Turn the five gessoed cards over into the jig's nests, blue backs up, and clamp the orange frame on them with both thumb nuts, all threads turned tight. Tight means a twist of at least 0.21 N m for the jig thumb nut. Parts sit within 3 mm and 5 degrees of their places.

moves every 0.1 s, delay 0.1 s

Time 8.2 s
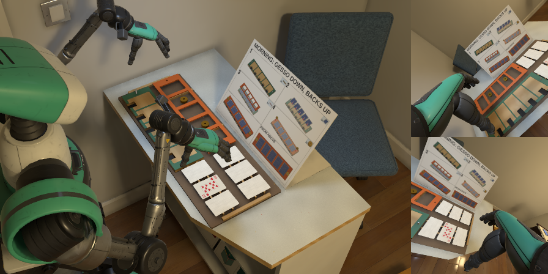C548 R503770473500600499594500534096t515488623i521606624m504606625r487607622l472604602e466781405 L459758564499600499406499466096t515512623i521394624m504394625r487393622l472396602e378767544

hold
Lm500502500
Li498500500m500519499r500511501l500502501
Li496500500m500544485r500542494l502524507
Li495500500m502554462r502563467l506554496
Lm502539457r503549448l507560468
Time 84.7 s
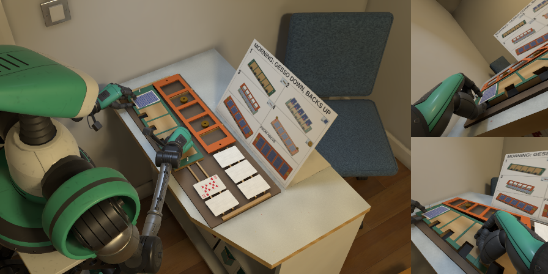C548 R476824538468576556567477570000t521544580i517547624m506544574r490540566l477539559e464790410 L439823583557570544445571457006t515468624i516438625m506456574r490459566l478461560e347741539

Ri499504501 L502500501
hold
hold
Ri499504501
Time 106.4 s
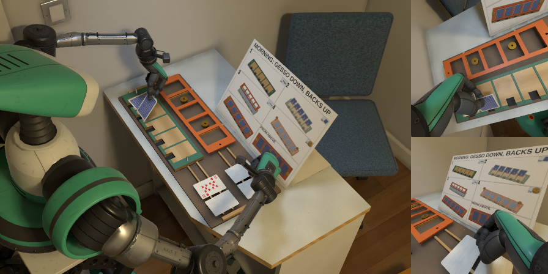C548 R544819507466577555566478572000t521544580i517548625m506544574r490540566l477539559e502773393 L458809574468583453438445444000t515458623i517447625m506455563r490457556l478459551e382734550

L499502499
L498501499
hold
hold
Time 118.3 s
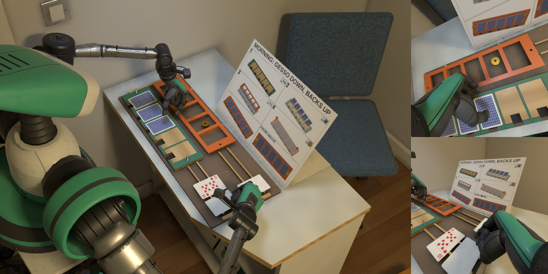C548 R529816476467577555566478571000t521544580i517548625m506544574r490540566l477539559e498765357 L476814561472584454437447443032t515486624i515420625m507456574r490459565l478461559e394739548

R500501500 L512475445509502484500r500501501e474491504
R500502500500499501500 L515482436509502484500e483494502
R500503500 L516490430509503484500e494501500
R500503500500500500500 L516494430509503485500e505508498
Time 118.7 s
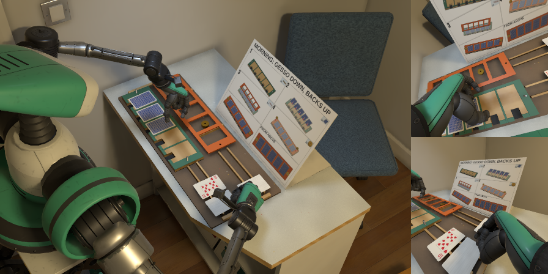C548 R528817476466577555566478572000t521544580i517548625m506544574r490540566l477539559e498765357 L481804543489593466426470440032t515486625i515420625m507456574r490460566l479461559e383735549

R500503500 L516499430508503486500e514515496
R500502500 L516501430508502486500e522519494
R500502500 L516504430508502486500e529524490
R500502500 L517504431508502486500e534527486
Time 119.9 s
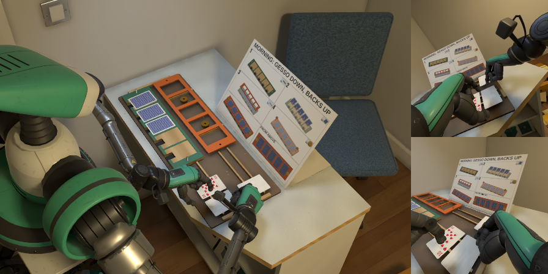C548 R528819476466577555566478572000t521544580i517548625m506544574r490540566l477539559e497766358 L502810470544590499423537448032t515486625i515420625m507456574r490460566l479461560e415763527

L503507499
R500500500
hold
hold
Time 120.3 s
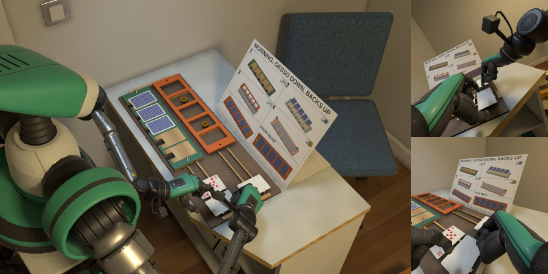C548 R528819476466577555566478572000t521544580i517548625m506544574r490540566l477539559e497766358 L505814467552585503426547452032t515486625i515420625m507456574r490460566l479461560e416766524

R500505500 Lt500495500i500505501
R499510500 L500501501
R499514500 L505505503t500495500i500505500
R499513500 L510510506t500496500i500507500
R500511500 L514511508t500496500i500507500
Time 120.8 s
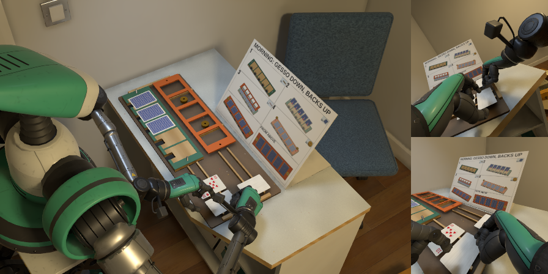C548 R528822476466577555566478572000t521544580i517548625m506544574r490540566l477539559e496768359 L505815467552585503426547452025t515481625i515425626m507456574r490460566l479461560e416766524

R500507499 L514511509t500495500i500506500
R500504500 L512508507t500495500i500507500e504497499
L508505505t500495500i500507500
R500500500 L505501503t500495500i500507500
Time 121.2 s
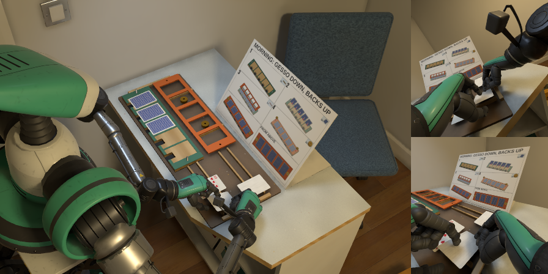C548 R528826476466577555566478572000t521544580i517548625m506544574r490540566l477539559e495769360 L511820470552585503426547452016t515476625i515433626m507456574r490460566l479461560e417766523

Lt500494500i501507500
Lt500494500i501507500
Lt500494500i501507500
Lt500494499i501507499
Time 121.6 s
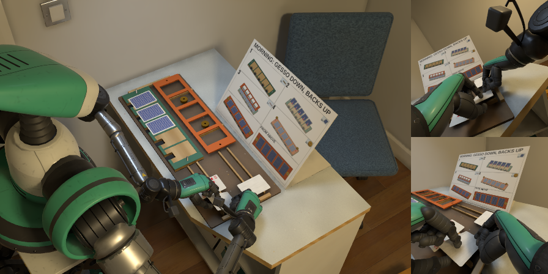C548 R528826476466577555566478572000t521544580i517548625m506544574r490540566l477539559e495769360 L512820471552585503426547452004t516469625i516442626m507456574r490460566l479461560e418765523

Lt499494500
Lt499498499i500505499
Lt501494498i501508498m500500499r500500499l500500499
Lt502490496i502513495m500500497r500500497l500500497
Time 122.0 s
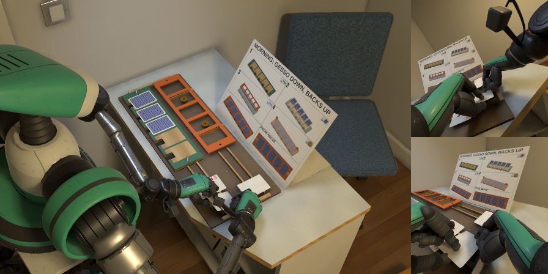C548 R528826476466577555566478572000t521544580i517548625m506544574r490540566l477539559e495769360 L512820471552585503426547452000t515465625i516446626m507456574r490460566l479461560e418765523

Lt502488496i503514495l501500497
Li502513495m500500497r500500497
L499501500m500500497r500500497l501499498
Lm500500497l500500498
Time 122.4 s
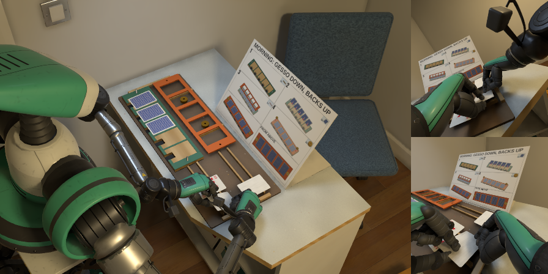C548 R528826476466577555566478572000t521544580i517548625m506544574r490540566l477539559e495769360 L512820471553585504426548452000t516463624i517447626m507456571r490460563l479461557e418765523

Lt501490497m500500497r500500497l500500498
Lm500500497l500500498
R501497499 L500496500499500501500m500500497r500499497l500499498
R502491496 L501489501
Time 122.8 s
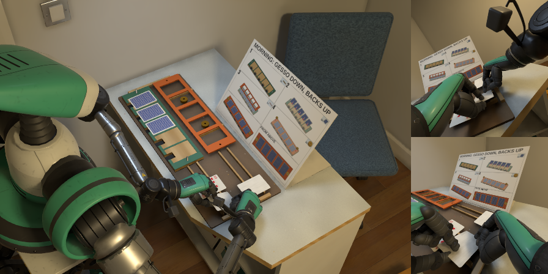C548 R528826476466577555566478572000t521544580i517548625m506544574r490540566l477539559e495769360 L512820471553585504426548452000t515464624i516448626m507456568r490460560l479460554e418765523

R504485493 L503477503499500502500m500500497r500499498l500499498
R506481489 L504466507498500503500e503484513
R511480488 L502456516495499508500e500475521
R517480490 L496451529492497514500t502491497i502509497m500499499r500499499l500499499e493468528
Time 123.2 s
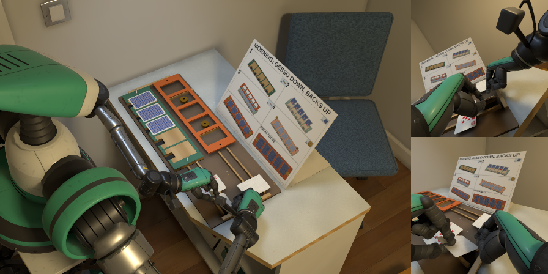C548 R530821474466577555566478572000t521544580i517548625m506544574r490540566l477539559e496766357 L513812473551586502425545451000t515462624i517451625m507456564r490459557l478459552e418762526

R522483498 L487457542489496520500e483465532
R526488508 L478473552486496524500e473466533
R527493517 L470489561484495527500t501490497i501511496r499499500e464470531
R528495521 L466498568483495527500e460474527
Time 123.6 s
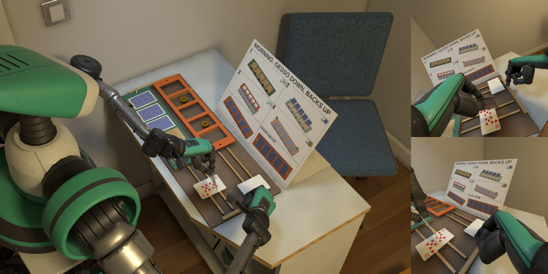C548 R538815472466577555566478572000t521544580i517548625m506544574r490540566l477539559e499764357 L507797487528595491420519443000t516461623i518451625m507455563r490458556l478458551e412750538

R526497523 L464504572484495527500e461477521
R525499523 L464508574484495526500e466482515
R523501524 L465510571485495524500e474487509
R519506523 L467513567486496522500e484493505
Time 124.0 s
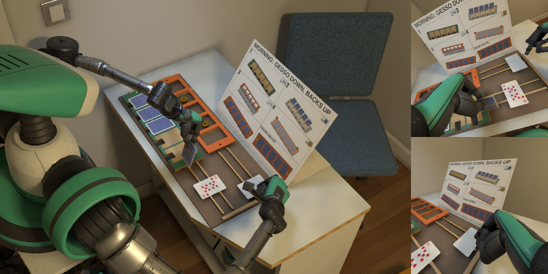C548 R548813481466576555566478572000t521544580i517548625m506544574r490540566l477539559e502768370 L492798514494595470425476438000t515461624i517451625m507455563r489458556l478458551e397740546

R513509521 L471515558489497520500e494497502
R507511517 L476516547491497516500e501500500
R501511512 L483515533493498512500
R499509508 L489513522496498508500
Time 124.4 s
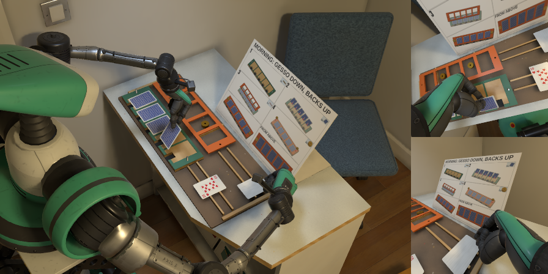C548 R554817489465576555566478572000t521544580i517548625m506544574r490540566l477539559e503770382 L480804537471584454439447441000t515461624i517451625m507455563r489457556l478458551e392739548

R498506504 L494509512498499505500
L497504505
hold
hold
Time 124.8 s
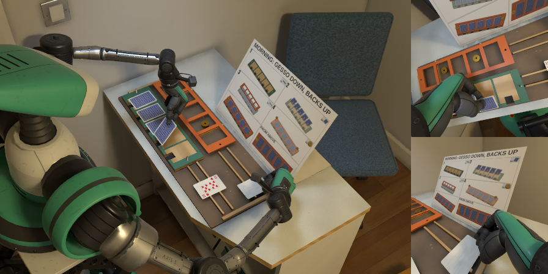C548 R554819492466576555566478572000t521544580i517548625m506544574r490540566l477539559e503771385 L476807543466579450444440443000t515461624i517451625m507455563r489457556l478458551e394740547

hold
Lt503489497i502509497
hold
hold
hold
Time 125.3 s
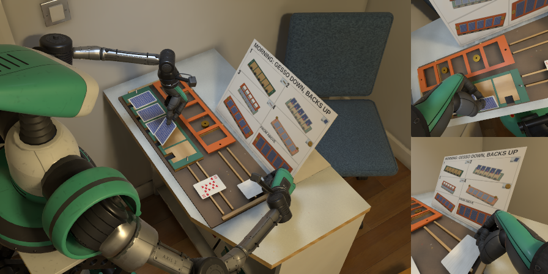C548 R554819492466577555566478572000t521544580i517548625m506544574r490540566l477539559e503771384 L476807543466580450444440443000t516461624i518451625m507455563r489457556l478458551e394740547

L501503501500501498500
L503506502500501496500
L502507502
L501507501499500498500
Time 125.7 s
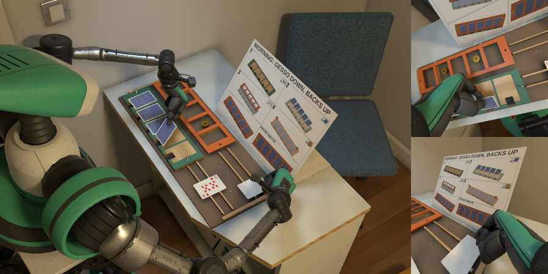C548 R554819492466577555566478572000t521544580i517548625m506544574r490540566l477539559e503771384 L477808543467580450442441443000t516461624i518451625m507455563r489457556l478458551e393740547

L500505500
L499504499
hold
L498501499
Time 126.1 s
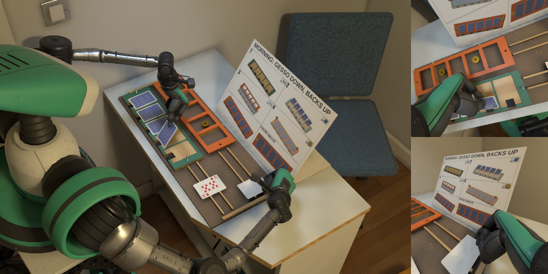C548 R554819492466577555566478572000t521544580i517548625m506544574r490540566l477539559e503771384 L477811543469580450441442444000t516461624i518451625m507455563r489457556l478458551e393741547

hold
hold
hold
L500501500t501495498i500505498
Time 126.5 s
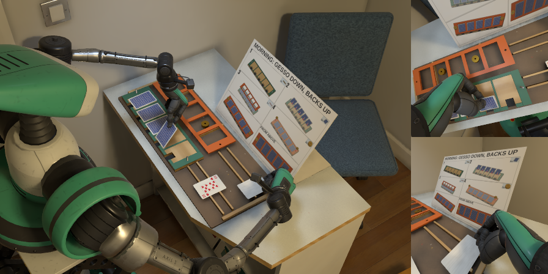C548 R554819492466577555566478572000t521544580i517548625m506544574r490540566l477539559e503771384 L477811543469580450441442444000t516461624i518451625m507455563r489457556l478458551e393741547

R500499500 L501502500t499500500i500499500
R500498500 L503505501t500501500
L505509503t500501500i500498501
R500498500 L507512504t501501499i500496501
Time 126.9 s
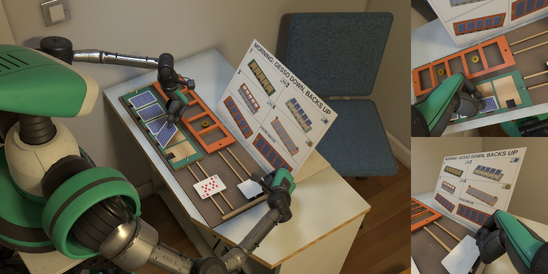C548 R554819492466576555566478572000t521544580i517548625m506544574r490540566l477539559e503771384 L477812543469580450441442444000t516464625i518451625m507455563r489457556l478458551e393742547

R500498500 L508514504t501501499i500495501
R500497500 L509513504t500508500i498482502m500501504r500501502l501501503
R500497499 L509511504t499515500i497476500m500501506r500502506l500501503
R500497499 L509507504t499520500i496473497m500500506l501502506
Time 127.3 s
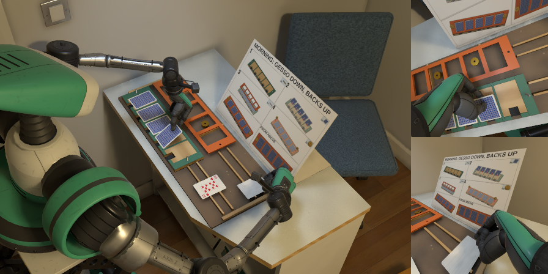C548 R554818492466576555566478572000t521544580i517548625m506544574r490540566l477539559e503771384 L481818545468580449441441444005t516469624i517442627m507456565r490458558l478459552e398744545

R500497500 L509503505t499518500i498482497m500500506l500501503
R500496500 L508499504t500510500i500491499m500500505r500500502l500500503
R500496500 L507495503501500499500t500503500i500495501m500501504r501500502l500500502
R500497500 L505485499503501496500t500498500
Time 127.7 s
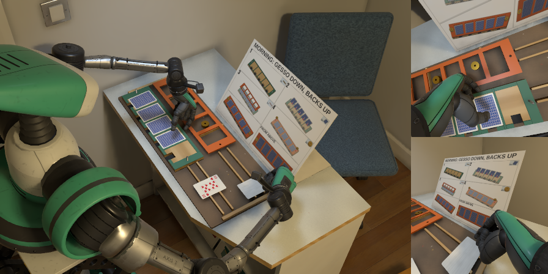C548 R554817492466577555566478572000t521544580i517548625m506544574r490540566l477539559e503770384 L484819547468580449441442444035t515489624i515420625m507456573r490460563l478460557e402745543

R499497500 L505475494505502493500t500497500r500500502l501500501
R499499500 L510469483507502488500i500501500r500500502l501500501e482487510
R500501499 L516468471509503485500
R500503499 L524474458511504482500l500501501
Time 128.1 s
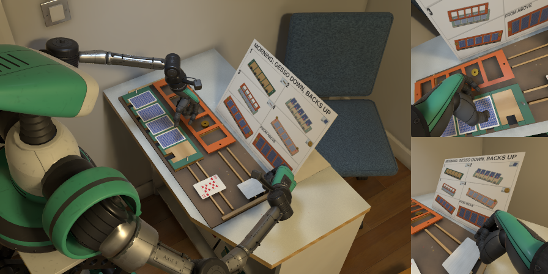C548 R554816492466577555566478572000t521544580i517548625m506544574r490540566l477539559e504770383 L487811544475586455435451442032t515486624i515420625m507457574r490460565l479460558e398742546

R501502500 L530481449511504481500
R500503500 L532491442511504481500
R500503500 L533497440510504482500
L533502441510503482500e525515487
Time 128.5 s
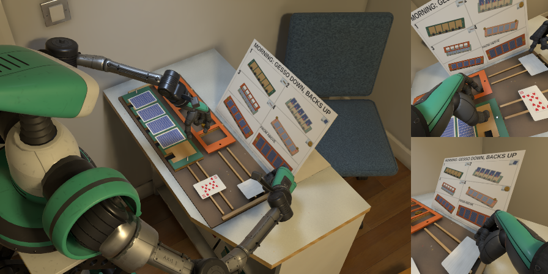C548 R554817492466577555566478572000t521544580i517548625m506544574r490540566l477539559e503771383 L500803523499596472422482440032t515486624i515421625m507457574r490460566l478461559e398742546

R500502500 L533504442510503482500e529517483
R500501500 L533506442511504482500e531521478
R499502500 L533510443511504482500e532526473
R500502500 L532513449511503481500e529528470
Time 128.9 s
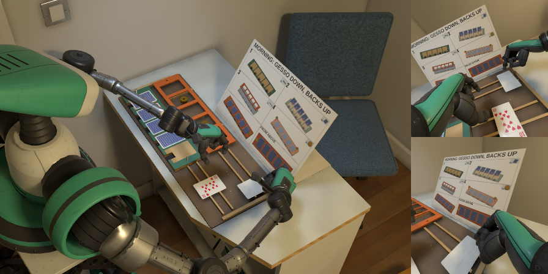C548 R554818492466576555566478572000t521544580i517548625m506544574r490540566l477539559e503771384 L515805500522597486418510444032t515486624i515421625m507457574r490460566l478461559e409749539

L530516456511503481500e525527468
L525518467510503483500
R500500500 L519519478509503486500
L511518490507502489500
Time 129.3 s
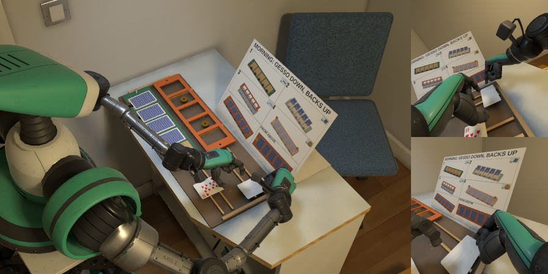C548 R554819492466576555566478572000t521544580i517548625m506544574r490540566l477539559e503771384 L527810484544590497421537451032t515486624i515421625m507457574r490460566l478461559e419759527

L506513497505501492500
L502508501
hold
hold
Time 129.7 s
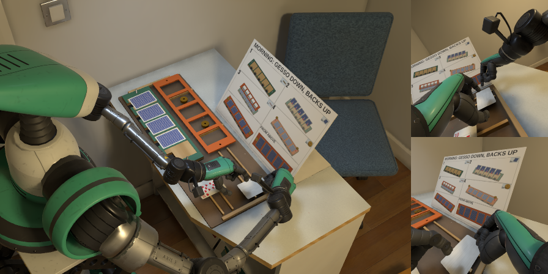C548 R554819492466576555566478572000t521544580i517548625m506544574r490540566l477539559e503771384 L530814482552585501424547454032t515486624i515421625m507457574r490460566l478461559e420764522

L500500501
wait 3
R499505500 Lt500495500i500505500
R499511500 L501500501
R499514500 L505504504i500505500
